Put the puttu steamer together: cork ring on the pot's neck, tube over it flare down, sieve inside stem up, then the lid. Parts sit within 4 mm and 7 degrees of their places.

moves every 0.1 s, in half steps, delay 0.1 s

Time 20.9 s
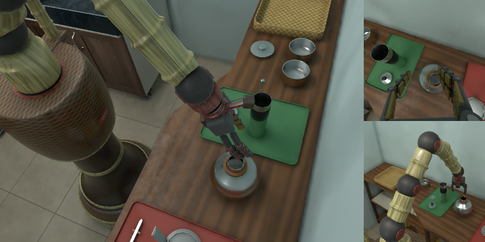C557 R524674347540592500500500400079e432533374

R548458591501488498500
R548456591501486498500
R548456591501486498500
R545464587501488498500
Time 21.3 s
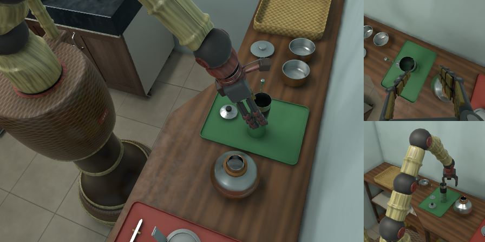C557 R535666366540591503509500400083e433530385

R536496571502488497500
R525528550502486497503
R511542525501490498500
R503532504501494498500
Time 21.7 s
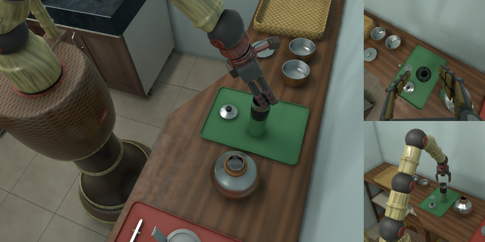C557 R542668380541591507518500402083e437532391

R496516495
hold
R496496500
hold
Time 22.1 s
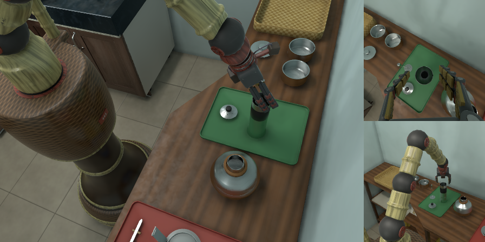C557 R542671379541591508519500402086e439535391

hold
hold
hold
hold
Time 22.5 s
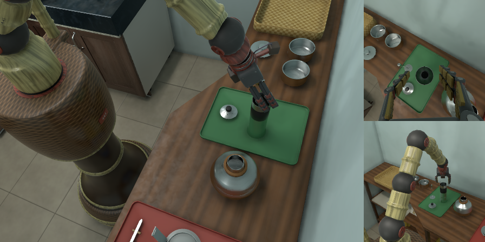C557 R542671380541591508519500402086e440535391

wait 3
R497496498
hold
hold
R495510497500500500497
R495526497501500498500
R495546497
